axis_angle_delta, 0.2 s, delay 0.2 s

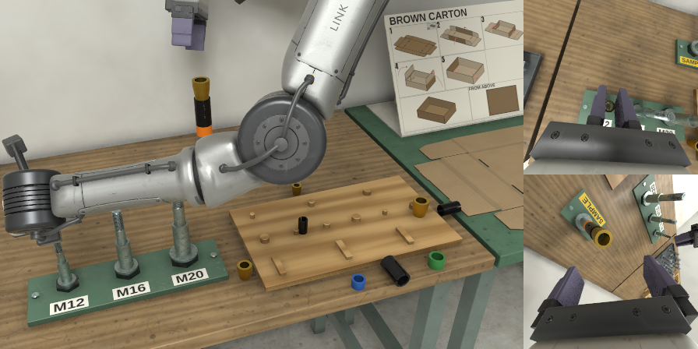R 480 -1 301, -8 41 -91, -25 87 41, 94. L 508 419 153, 52 -53 -67, -72 -70 0, 17. Base. Camera -68 915 672, 33 -77 -55, -92 -39 -1

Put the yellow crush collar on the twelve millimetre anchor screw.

right position: 0.0 0.0 0.0
left position: -0.1 0.0 -1.8; gripper: 1.2
